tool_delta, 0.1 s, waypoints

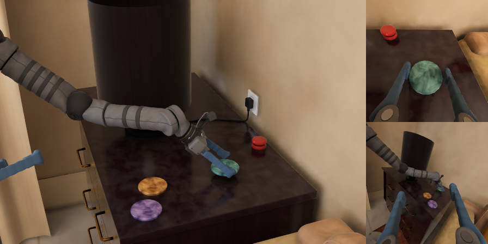R -389 566 889, 51 9 85, 79 -43 -43, 124. L 137 820 1268, 73 68 5, 7 0 -100, 93. Camera 866, -1 46 89, 100 1 0

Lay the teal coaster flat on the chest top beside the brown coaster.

R500500500 L444489435500500500490
